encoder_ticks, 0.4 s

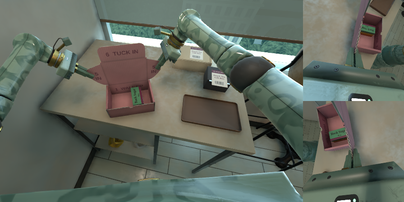R joints 73 10 -56 41 114 -100 -42, 604 -70 160, -5 50 -86, 99 11 0, 2. L joints 55 34 -36 62 122 -103 -41, 571 234 156, 7 -68 -73, -99 -11 0, 2. Torso joints 417. Base. Camera 113 -5 583, 57 -4 -82, -7 -100 0
2879,2160,1414,2519,3342,905,1571,2,2676,2437,1638,2757,3433,880,1587,2,417,0,0,2048

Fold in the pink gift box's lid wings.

2817,2259,1394,2756,3262,1011,1756,0,2579,2506,1660,2950,3330,1032,1702,0,417,0,0,2048
